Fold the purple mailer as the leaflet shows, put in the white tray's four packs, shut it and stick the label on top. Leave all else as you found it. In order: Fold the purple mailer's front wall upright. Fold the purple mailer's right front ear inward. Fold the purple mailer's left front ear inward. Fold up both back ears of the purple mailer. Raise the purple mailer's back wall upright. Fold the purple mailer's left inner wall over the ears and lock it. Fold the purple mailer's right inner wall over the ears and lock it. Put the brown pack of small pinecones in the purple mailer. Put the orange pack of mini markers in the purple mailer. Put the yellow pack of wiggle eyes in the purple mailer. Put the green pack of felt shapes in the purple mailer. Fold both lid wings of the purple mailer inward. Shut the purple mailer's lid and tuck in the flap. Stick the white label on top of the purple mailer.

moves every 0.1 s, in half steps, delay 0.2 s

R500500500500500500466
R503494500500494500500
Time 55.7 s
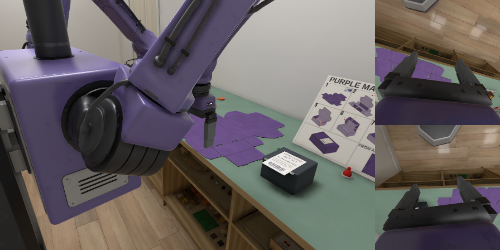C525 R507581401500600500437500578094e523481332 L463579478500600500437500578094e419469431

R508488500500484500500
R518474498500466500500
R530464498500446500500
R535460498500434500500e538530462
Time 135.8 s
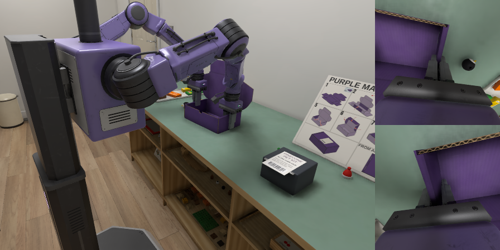C525 R549617500499600502437498578022e530517431 L514606542500600500436500577009e447502526

R504504496496500499490
R504504496496500499490
R501504499496500499494
hold
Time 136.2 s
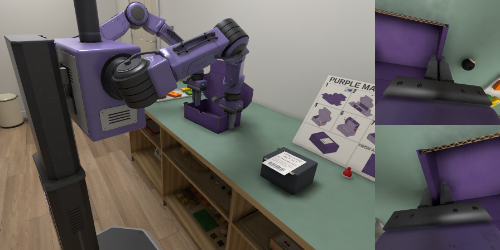C525 R550617499499600501437499578016e530517431 L514606543500600500436500577009e447502526

R501504499499500499494
hold
hold
R500504500499500499490
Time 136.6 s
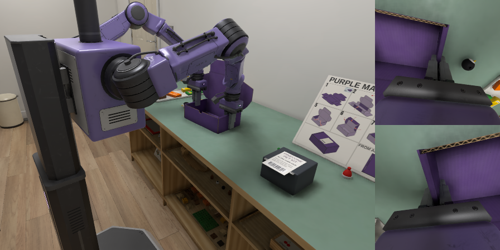C525 R550617499500600501437499577015e530516431 L514606543500600500436500577009e447502526

R500504500500500500493
R499504501500500500494
R499504501500500500494
hold
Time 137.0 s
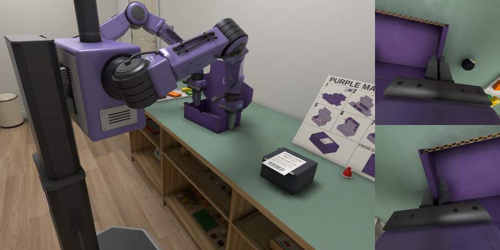C525 R550617499500600500437500577013e530516431 L514606543500600500436500577009e447502526

hold
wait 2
R500504503501502501507
hold
R500508503
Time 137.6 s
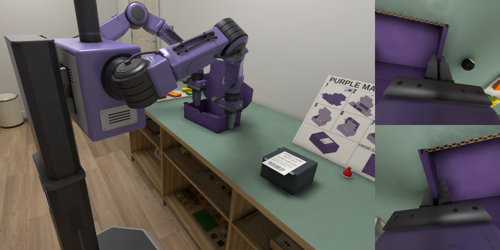C525 R550617499501600500437500577013e530516432 L514606543500600500436500577009e447502526

R499512501499500501500
R499516501
R499522501
R499526501500500503507
R499528501
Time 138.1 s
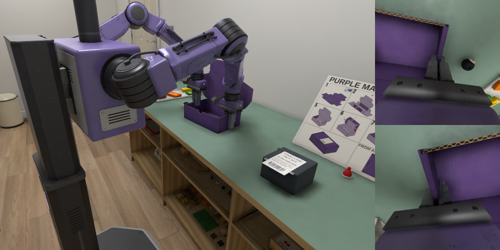C525 R550617499501600500437501577013e530517432 L514606542500600500436500577009e447502526

R499528501500502503507
hold
hold
hold
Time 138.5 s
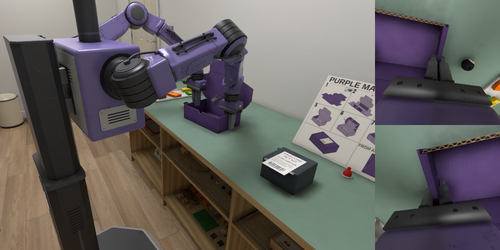C525 R550618499500600500436500577014e530517432 L513606542500600500436500577009e447502526

R499518501
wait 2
R499508501499500501512
R499500501
R497496503
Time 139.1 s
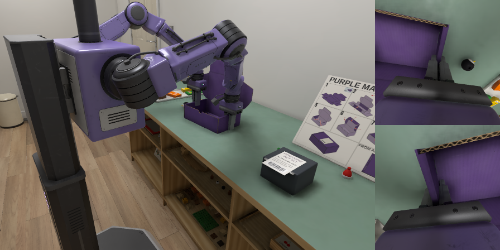C525 R550618499500600500437500578014e530518432 L513606542500600500436500577009e447502526

R497490503501500501500e504496493
R499454501e502478483
R503416500e498456473
R503390500e492444471
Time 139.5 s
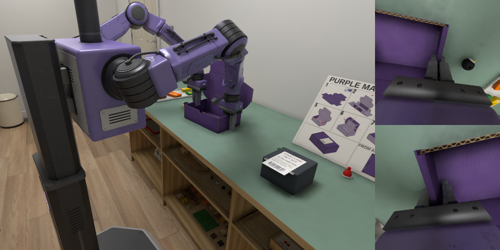C525 R549617499500600499437500578026e530516431 L514606543500600500436500577009e447502526

R503392497
R508426488
R514464483
R512502484
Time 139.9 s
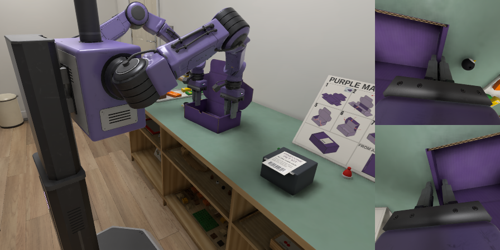C525 R550599499500600500437500578026e528507426 L514606543500600500436500577009e447502526

R508522491
R503530497
R500528500
R499524501
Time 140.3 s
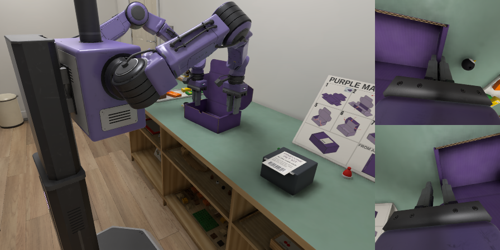C525 R552599497500600500437500578026e529507425 L514606543500600500436500577009e447502526

R500526500
R501526499
hold
hold
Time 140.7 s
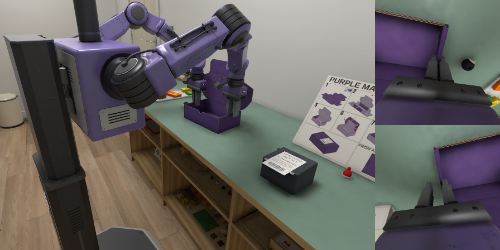C525 R552601497500600501437499578025e529508425 L514606542500600500436500577009e447502526

R501524499
hold
R501522499
R501508499
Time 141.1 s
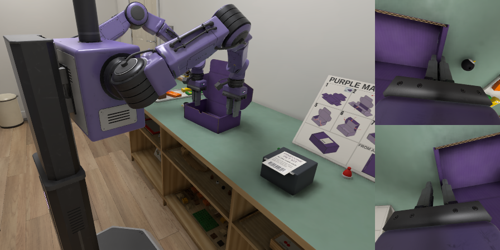C525 R552601497499600501437499578025e530508425 L514606542500600500436500577009e447502526

R500486497
R493450487499496499500e495470479
R481414477499490499500e490450458
R458410452499478499500e490438432
R434430430500466500534e489438415
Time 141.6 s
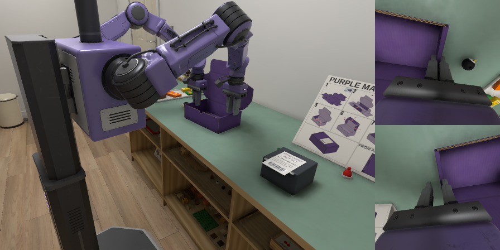C525 R551594495500600500435500576026e529504422 L514606543500600500436500577009e447502526

R421450412500458500500e490444403 L506502497500506500500
R417460408499456501500e490454397 L514502494500512500500
R417462405499454501500e489466398 L527502489500520500500
R418464409499456501500e486476401 L536502485500528500500
